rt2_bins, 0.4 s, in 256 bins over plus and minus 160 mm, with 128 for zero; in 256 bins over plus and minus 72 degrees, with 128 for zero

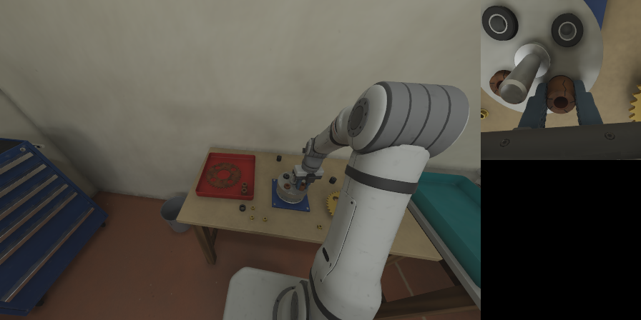R 518 -33 116, 1 0 -100, 21 -98 0, 28. Base. Head 10 42. Camera 7 165 703, 73 13 -67, 18 -98 0

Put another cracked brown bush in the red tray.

0 128 128 141 128 128 128 254 128 128 128 128 128
